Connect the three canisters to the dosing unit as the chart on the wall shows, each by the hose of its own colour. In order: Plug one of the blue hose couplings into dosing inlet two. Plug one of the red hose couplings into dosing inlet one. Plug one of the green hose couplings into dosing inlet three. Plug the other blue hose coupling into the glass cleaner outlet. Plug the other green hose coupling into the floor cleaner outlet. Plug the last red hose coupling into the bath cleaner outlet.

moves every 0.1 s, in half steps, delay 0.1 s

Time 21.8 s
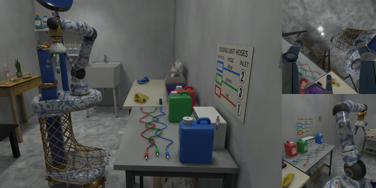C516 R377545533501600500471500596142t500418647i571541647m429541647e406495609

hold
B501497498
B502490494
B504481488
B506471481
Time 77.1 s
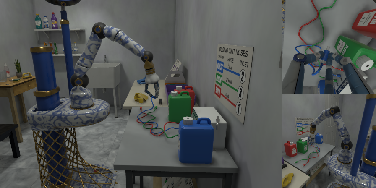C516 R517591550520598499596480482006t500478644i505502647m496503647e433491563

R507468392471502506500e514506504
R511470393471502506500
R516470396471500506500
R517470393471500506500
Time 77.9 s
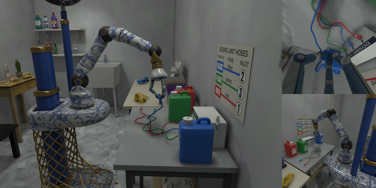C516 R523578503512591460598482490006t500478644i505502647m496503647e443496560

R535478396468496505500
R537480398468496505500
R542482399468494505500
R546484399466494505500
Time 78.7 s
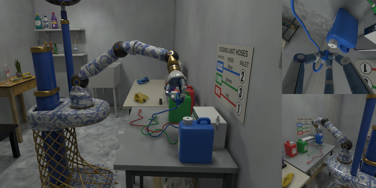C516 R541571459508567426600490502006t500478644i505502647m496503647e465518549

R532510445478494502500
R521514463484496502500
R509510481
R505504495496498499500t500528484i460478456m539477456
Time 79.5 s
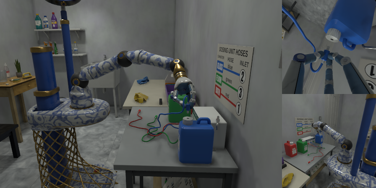C516 R547573448510556418599493507006t500477644i505501647m496503647e471532543

Rt500524488
hold
hold
hold
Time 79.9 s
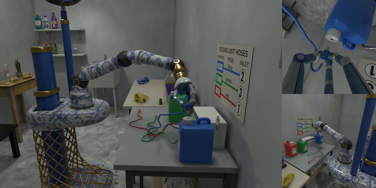C516 R547573448510556418599492507007t500477645i505501647m496503647e471532543

hold
hold
hold
hold
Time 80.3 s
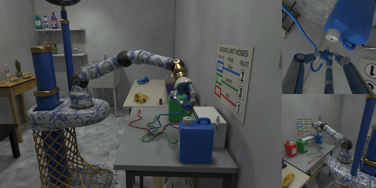C516 R547573448510556418599492507007t500477645i505501647m496503647e471532543

hold
hold
hold
hold
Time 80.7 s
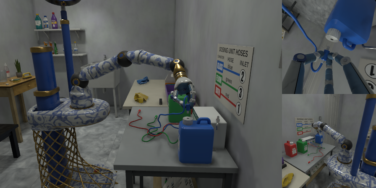C516 R547573448510556418599492507007t500477645i505501647m496503647e471532543

hold
hold
hold
hold
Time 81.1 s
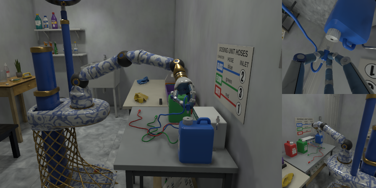C516 R547573448510556418599492507007t500477645i505501647m496503647e471532543

hold
Rt500526486i463480463m536479463
Rt500524488i465481466m535480466
hold
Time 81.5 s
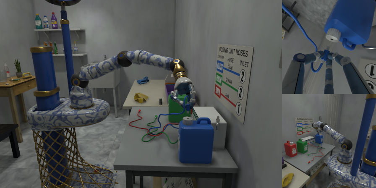C516 R547573448510556418599492507007t500477645i505501647m496503647e471532543

hold
hold
hold
hold
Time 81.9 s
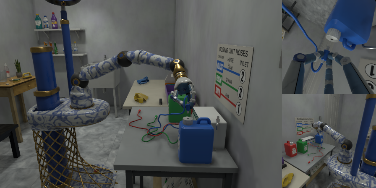C516 R547573448510556418599492507007t500477645i505501647m496503647e471532543

hold
hold
hold
hold
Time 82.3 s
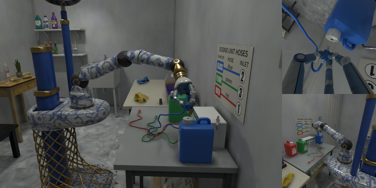C516 R547573448510556418599492507007t500477645i505501647m496503647e471532543

hold
hold
hold
hold
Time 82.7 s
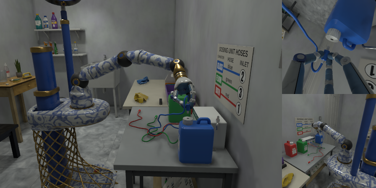C516 R547573448510556418599492507007t500477645i505501647m496503647e471532543

hold
hold
hold
hold
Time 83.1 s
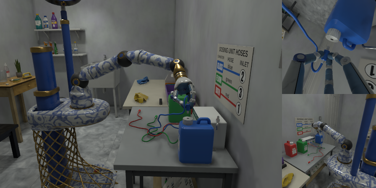C516 R547573448510556418599492507007t500477645i505501647m496503647e471532543

hold
hold
hold
hold
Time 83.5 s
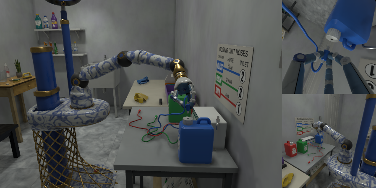C516 R547573448510556418599492507007t500477645i505501647m496503647e471532543

hold
hold
hold
hold
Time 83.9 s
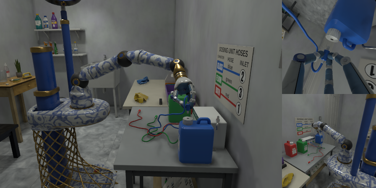C516 R547573448510556418599492507007t500477645i505501647m496503647e471532543

hold
hold
hold
hold
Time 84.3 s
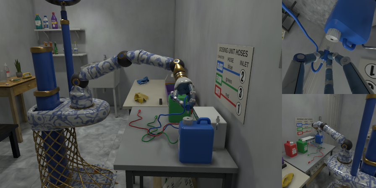C516 R547573448510556418599492507007t500477645i505501647m496503647e471532543

hold
hold
R501510498502500501500
R503522497503500503500
